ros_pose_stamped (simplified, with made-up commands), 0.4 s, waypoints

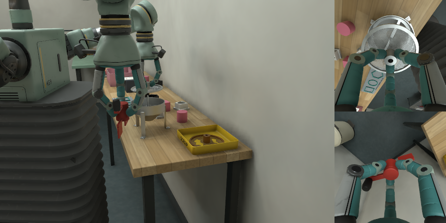R 412 -370 226, -1 0 -100, 75 66 0, 21, tips 0 -17 146, 16 10 146, -17 10 146. L 409 79 182, 0 1 -100, -27 -96 -1, 18, tips 0 17 146, 14 -8 145, -15 -9 145. Base. Camera 540 -920 395, -6 95 -30, 100 5 -2
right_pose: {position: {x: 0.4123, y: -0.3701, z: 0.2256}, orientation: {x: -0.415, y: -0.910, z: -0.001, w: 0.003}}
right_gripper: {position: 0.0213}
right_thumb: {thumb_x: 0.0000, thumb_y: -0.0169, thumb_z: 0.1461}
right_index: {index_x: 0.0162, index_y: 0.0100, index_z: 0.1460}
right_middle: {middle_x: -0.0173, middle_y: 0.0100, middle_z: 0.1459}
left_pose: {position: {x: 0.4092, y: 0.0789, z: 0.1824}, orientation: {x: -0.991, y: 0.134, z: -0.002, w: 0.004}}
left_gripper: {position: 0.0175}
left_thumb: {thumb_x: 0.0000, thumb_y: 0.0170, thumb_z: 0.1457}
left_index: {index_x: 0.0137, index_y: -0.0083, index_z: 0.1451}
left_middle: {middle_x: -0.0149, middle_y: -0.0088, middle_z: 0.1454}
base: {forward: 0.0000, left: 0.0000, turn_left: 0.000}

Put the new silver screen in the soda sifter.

right_pose: {position: {x: 0.4124, y: -0.3689, z: 0.2261}, orientation: {x: -0.415, y: -0.910, z: 0.000, w: 0.003}}
right_gripper: {position: 0.0062}
right_thumb: {thumb_x: -0.0005, thumb_y: -0.0062, thumb_z: 0.1411}
right_index: {index_x: -0.0029, index_y: 0.0025, index_z: 0.1360}
right_middle: {middle_x: 0.0028, middle_y: 0.0020, middle_z: 0.1350}
left_pose: {position: {x: 0.4088, y: 0.0743, z: 0.1698}, orientation: {x: -0.991, y: 0.135, z: -0.002, w: 0.002}}
left_gripper: {position: 0.0027}
left_thumb: {thumb_x: 0.0000, thumb_y: 0.0037, thumb_z: 0.1393}
left_index: {index_x: -0.0019, index_y: -0.0007, index_z: 0.1362}
left_middle: {middle_x: 0.0019, middle_y: 0.0022, middle_z: 0.1354}
base: {forward: 0.0000, left: -0.0002, turn_left: 0.000}
